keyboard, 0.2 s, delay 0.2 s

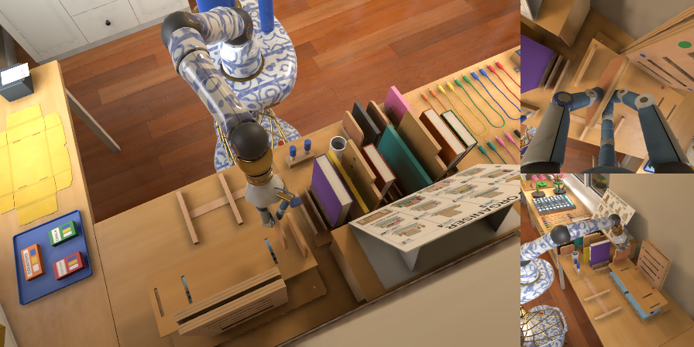R -41 827 264, 12 93 -34, -92 -2 -40, 4, tips 0 -15 145, 6 4 142, -6 4 143. Base. Camera 1129, -8 90 42, 100 9 0

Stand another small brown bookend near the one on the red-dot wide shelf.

> a7 f23 s11 z3
